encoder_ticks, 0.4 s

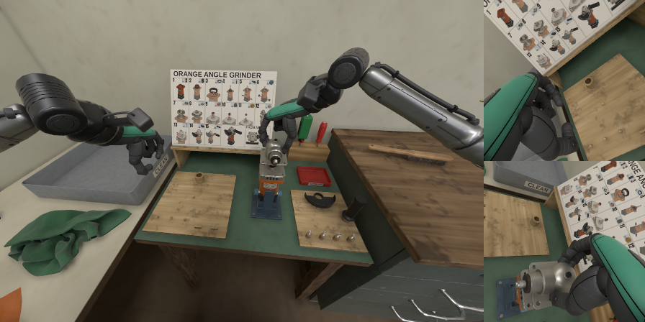R joints 86 47 -60 106 82 -76 8, 521 -90 269, 0 0 -100, 67 74 0, 39, tips 15 20 124, 23 74 125, 6 74 125, -10 43 56, -22 42 51. L joints 67 70 -44 129 64 -84 47, 470 225 243, 0 0 -100, -100 9 0, 15, tips 17 -26 106, 17 -69 107, 6 -44 74, -10 -40 66, -21 -39 59. Torso joints 228. Base. Head 0 31. Camera 153 0 519, 77 0 -64, 0 -100 0
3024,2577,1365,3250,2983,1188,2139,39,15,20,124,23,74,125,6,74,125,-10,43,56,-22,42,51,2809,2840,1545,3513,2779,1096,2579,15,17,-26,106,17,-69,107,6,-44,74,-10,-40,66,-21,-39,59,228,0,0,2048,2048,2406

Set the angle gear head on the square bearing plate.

3020,2579,1370,3243,2999,1189,2119,25,18,55,112,21,55,120,6,56,119,-10,43,56,-21,42,51,2809,2841,1545,3513,2779,1096,2579,16,17,-25,106,17,-69,107,6,-44,74,-10,-40,66,-21,-39,59,228,0,0,2048,2049,2406
